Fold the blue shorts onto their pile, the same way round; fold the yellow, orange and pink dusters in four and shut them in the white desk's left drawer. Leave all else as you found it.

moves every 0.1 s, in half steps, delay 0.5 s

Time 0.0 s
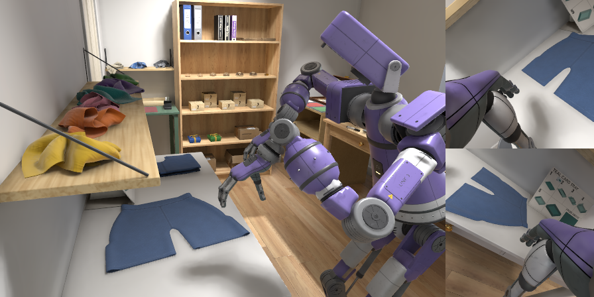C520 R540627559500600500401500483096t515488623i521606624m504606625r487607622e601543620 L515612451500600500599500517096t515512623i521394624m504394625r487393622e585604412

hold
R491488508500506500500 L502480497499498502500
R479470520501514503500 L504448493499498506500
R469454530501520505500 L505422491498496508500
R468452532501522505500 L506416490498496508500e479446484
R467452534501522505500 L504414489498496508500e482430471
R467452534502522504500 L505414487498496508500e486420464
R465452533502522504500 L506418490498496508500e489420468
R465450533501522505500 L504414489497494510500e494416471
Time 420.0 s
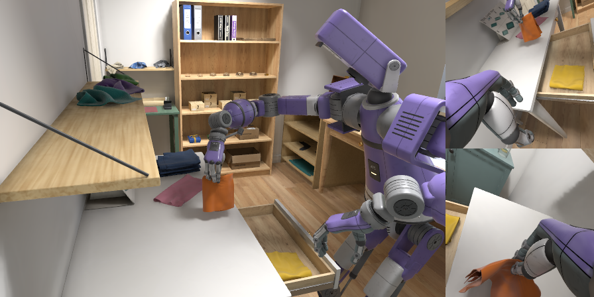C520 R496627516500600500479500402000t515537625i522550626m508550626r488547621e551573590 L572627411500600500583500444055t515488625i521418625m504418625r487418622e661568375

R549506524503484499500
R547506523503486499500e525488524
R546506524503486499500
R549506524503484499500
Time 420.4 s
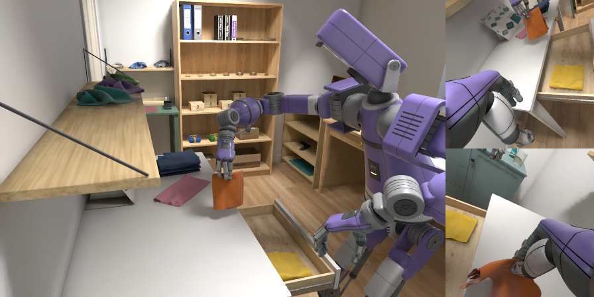C520 R506626520500600500491500400000t515537625i522550626m508551626r488547621e556573596 L572627411500600500583500444055t515488625i521418625m504418625r487418622e661568375

R550508525503484499500
R549506524503486499500
R549506524503486499500
R549506524503486499500
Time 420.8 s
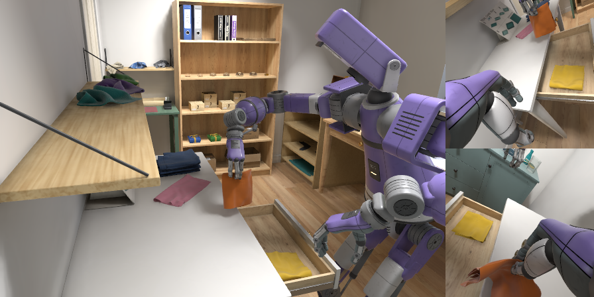C520 R516628525500600502501502400000t515537625i522550626m508551626r488547621e561572602 L572627411500600500583500444055t515488625i521418625m504418625r487418622e661567375

R545508522503486499500
R537522517503488499500
R524536511503492499500
R517546507503496499500
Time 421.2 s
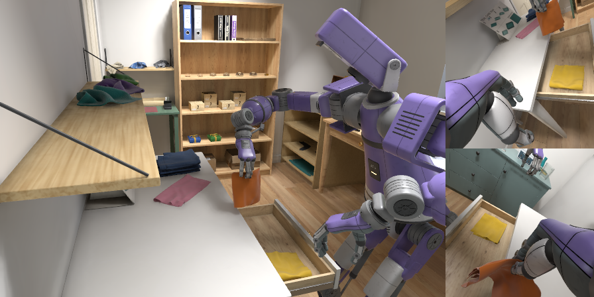C520 R526629530499600504512504401000t515537625i522550626m508551626r488547621e567570606 L572627411500600500583500444055t515488625i521418625m504418625r487418622e661567375

R515546506504496500500
R517546507504496500500
R517546507503496502500
R517546507503496502500
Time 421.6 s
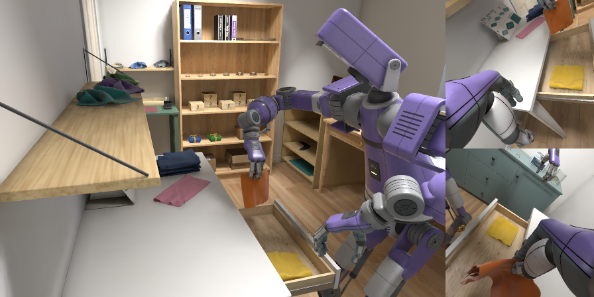C520 R535633534499600506521506402000t515537625i522550626m508551626r488547621e573569610 L572627411500600500583500444055t515488625i521418625m504418625r487418622e661567375

R516540505503494502500
R510528503
hold
hold
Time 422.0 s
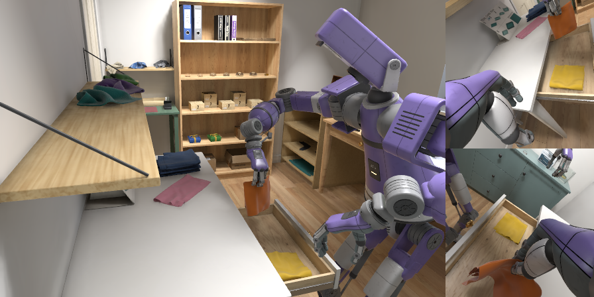C520 R538643536498600509524509403000t515537625i522550626m508551626r488547621e573571610 L572627411500600500583500444055t515488625i521418625m504418625r487418622e661567375

hold
hold
hold
hold
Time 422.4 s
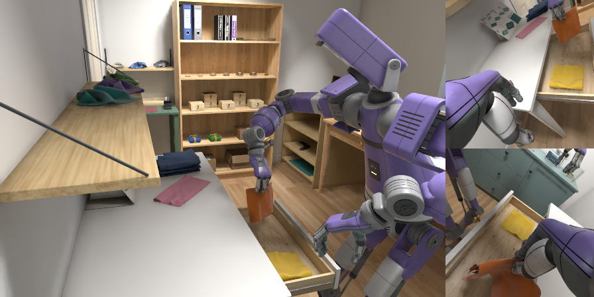C520 R540649536497599510526510404000t515537625i522550626m508551626r488547621e573573610 L572627411500600500583500444055t515488625i521418625m504418625r487418622e661567375

hold
hold
hold
hold
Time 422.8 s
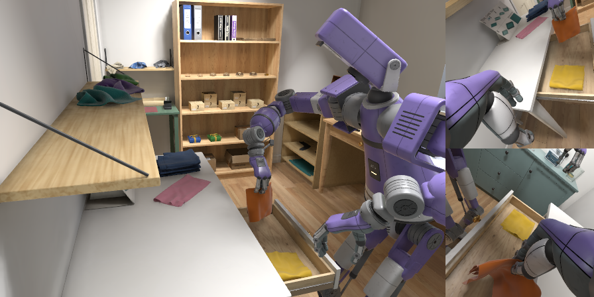C520 R540649536497599510526510404000t515537625i522550626m508551626r488547621e573573610 L572627411500600500583500444055t515488625i521418625m504418625r487418622e661567375

hold
hold
hold
hold
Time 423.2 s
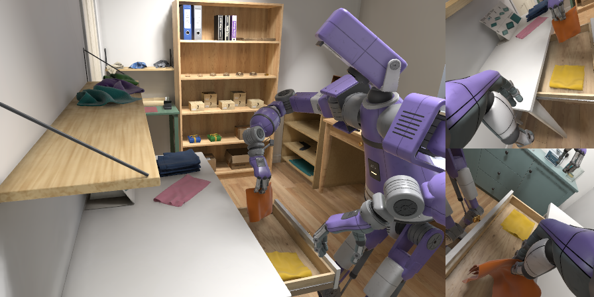C520 R540649536497599510526510404000t515537625i522550626m508551626r488547621e573573610 L572627411500600500583500444055t515488625i521418625m504418625r487418622e661567375

hold
hold
R501512503503500499500
R500524504504500500500
R500530504504500500500
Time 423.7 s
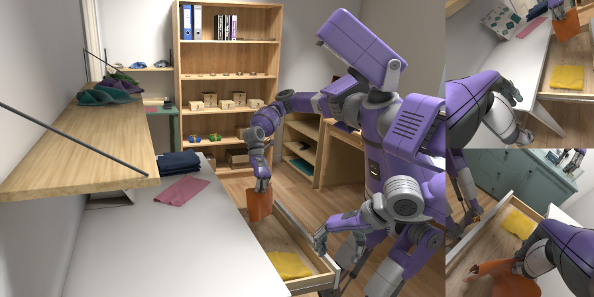C520 R540649537497599510526510404000t515537625i522550626m508551626r488547621e573573610 L572627411500600500583500444055t515488625i521418625m504418625r487418622e661567375

R501530503503500502500
R505528491504500500500
R508524479506500501500e478508485
R508522470505500503500
R507520467505500503500
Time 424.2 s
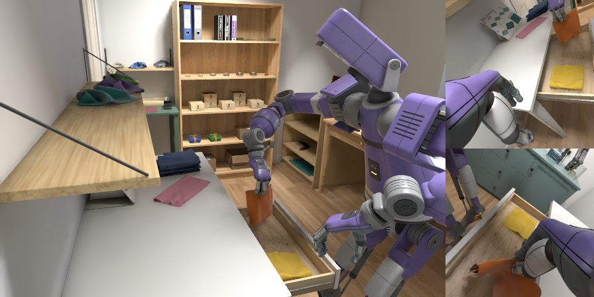C520 R540652537497599512526512404000t515537625i522550626m508551626r488547621e572574609 L572627411500600500583500444055t515488625i521418625m504418625r487418622e661567375

R510522467504500500500
R510524467506500501500
R510526467505500503500
R510524467505500503500
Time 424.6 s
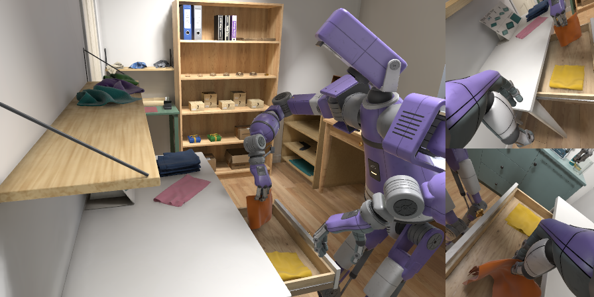C520 R541658534496599516526516405000t515537625i522550626m508551626r488547621e568576606 L572627411500600500583500444055t515488625i521418625m504418625r487418622e661567375

R510524467506500501500
R508524466506500501500
R508526466508500502500
R510526467508500502500
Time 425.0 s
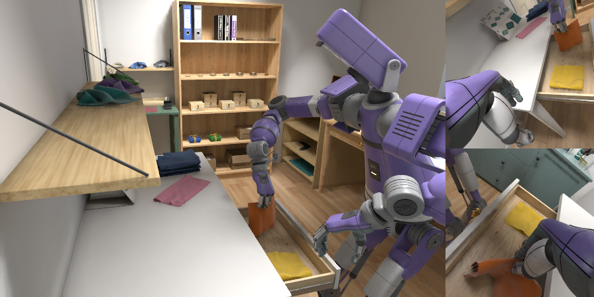C520 R543662528495598520525520405000t515537625i522550626m508551626r488547621e564580602 L572627411500600500583500444055t515488625i521418625m504418625r487418622e661567375

R510526467508500502500
R509526468508500502500
R509526468508500502500
R509526468508500502500
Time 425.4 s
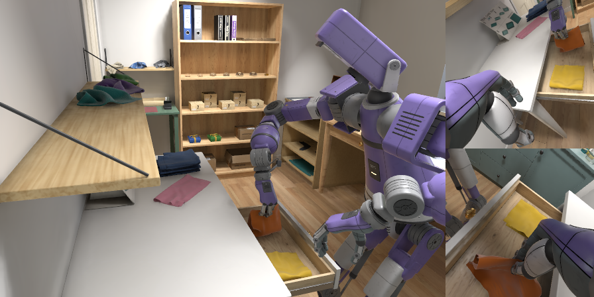C520 R545667521494597524525525406000t515537625i522550626m508551626r488547621e559585595 L572627411500600500583500444055t515488625i521418625m504418625r487418622e661567375

R509526468508500502500
R510524471505498503500
R507524472505500503500
R507524472506500501500e487516462
